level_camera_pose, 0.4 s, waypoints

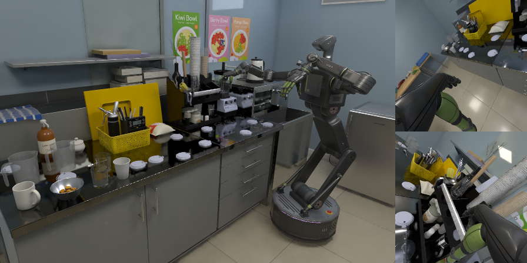R 224 385 2219, -30 95 9, -95 -30 -4, 66, tips 15 -9 124, 15 102 125, 6 44 74, -10 40 66, -21 39 59. L 551 317 1572, 0 100 0, 96 0 27, 96, tips 15 12 123, 21 -106 124, 4 -106 125, -13 -107 122, -28 -104 102. Base. Camera 707, 1 33 94, 100 -2 0
R556596805470595509405470496066t500500500i500500500m500500500r500500500l500500500 L638579643500600500596500527096t500500500i500500500m500500500r500500500l500500500 B500500500

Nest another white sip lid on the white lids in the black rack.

R588623806483598512405481526067i500501500
